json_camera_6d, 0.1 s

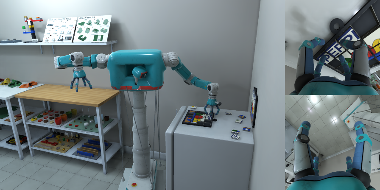R -432 -53 1570, 4 95 31, 99 0 -15, 126, tips 0 -73 123, 72 0 123, 0 72 123, -72 0 123. L 551 146 1778, 4 95 30, -39 29 -87, 55, tips 0 34 123, 34 0 123, 0 -34 122, -34 0 123. Base. Camera 756, -4 -95 -31
{"right": {"position": [-0.432, -0.053, 1.570], "rotation": [0.140, -0.316, 0.939, 0.989, 0.003, -0.146], "gripper": 0.126, "thumb": [0.000, -0.073, 0.123], "index": [0.072, 0.000, 0.123], "middle": [0.000, 0.072, 0.123], "ring": [-0.072, 0.000, 0.123]}, "left": {"position": [0.551, 0.146, 1.778], "rotation": [0.919, 0.086, -0.385, -0.392, 0.290, -0.873], "gripper": 0.055, "thumb": [0.000, 0.034, 0.123], "index": [0.034, 0.000, 0.123], "middle": [0.000, -0.034, 0.122], "ring": [-0.034, 0.000, 0.123]}, "base": [0.000, 0.000, 0.000]}

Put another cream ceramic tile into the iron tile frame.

{"right": {"position": [-0.431, -0.053, 1.569], "rotation": [0.140, -0.316, 0.938, 0.989, 0.004, -0.146], "gripper": 0.126, "thumb": [0.000, -0.073, 0.123], "index": [0.072, 0.000, 0.123], "middle": [0.000, 0.072, 0.123], "ring": [-0.072, 0.000, 0.123]}, "left": {"position": [0.587, 0.150, 1.757], "rotation": [0.897, 0.101, -0.430, -0.440, 0.286, -0.851], "gripper": 0.056, "thumb": [0.000, 0.034, 0.123], "index": [0.034, 0.000, 0.123], "middle": [0.000, -0.034, 0.122], "ring": [-0.035, 0.000, 0.123]}, "base": [0.000, 0.000, 0.000]}
